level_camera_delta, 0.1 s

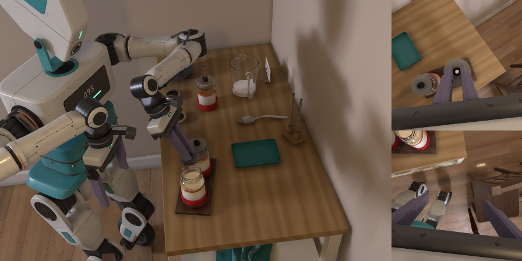R -299 901 788, 0 100 0, -25 0 -97, 128. L -97 940 926, 40 91 -15, -34 0 -94, 17. Base. Camera 1163, -5 67 74, 100 8 0

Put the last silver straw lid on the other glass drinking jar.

R500500500 L500500500500500500483 B500500500
